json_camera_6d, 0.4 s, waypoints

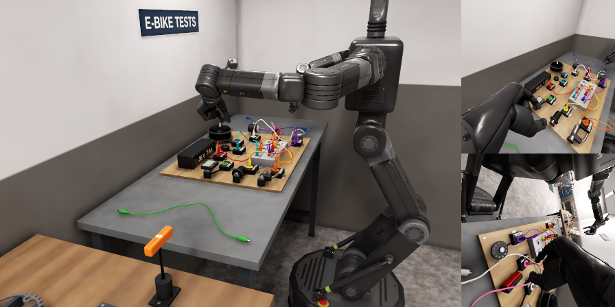R 314 -224 1820, -46 85 27, 9 35 -93, 10, tips 15 29 124, 15 65 126, 6 43 74, -10 40 66, -21 39 59. L -22 -119 1187, 47 63 62, 62 26 -74, 11, tips 15 -29 125, 15 -66 126, 6 -43 74, -10 -40 66, -22 -39 59. Base. Camera 1421, -2 -94 -35
{"right": {"position": [0.314, -0.224, 1.820], "rotation": [0.885, 0.401, 0.236, 0.092, 0.346, -0.934], "gripper": 0.010, "thumb": [0.015, 0.029, 0.124], "index": [0.015, 0.065, 0.126], "middle": [0.006, 0.043, 0.074], "ring": [-0.010, 0.040, 0.066], "little": [-0.021, 0.039, 0.059]}, "left": {"position": [-0.022, -0.119, 1.187], "rotation": [0.627, -0.732, 0.267, 0.620, 0.262, -0.740], "gripper": 0.011, "thumb": [0.015, -0.029, 0.125], "index": [0.015, -0.066, 0.126], "middle": [0.006, -0.043, 0.074], "ring": [-0.010, -0.040, 0.066], "little": [-0.022, -0.039, 0.059]}, "base": [0.000, 0.000, 0.000]}

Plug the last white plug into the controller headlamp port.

{"right": {"position": [0.374, -0.161, 1.909], "rotation": [0.740, 0.448, 0.502, 0.396, 0.313, -0.863], "gripper": 0.010, "thumb": [0.016, 0.028, 0.124], "index": [0.015, 0.066, 0.126], "middle": [0.006, 0.043, 0.075], "ring": [-0.010, 0.040, 0.066], "little": [-0.021, 0.039, 0.060]}, "left": {"position": [-0.021, -0.120, 1.188], "rotation": [0.627, -0.732, 0.267, 0.620, 0.262, -0.739], "gripper": 0.011, "thumb": [0.015, -0.028, 0.125], "index": [0.015, -0.065, 0.125], "middle": [0.006, -0.043, 0.074], "ring": [-0.010, -0.040, 0.066], "little": [-0.021, -0.039, 0.059]}, "base": [0.000, 0.000, 0.000]}
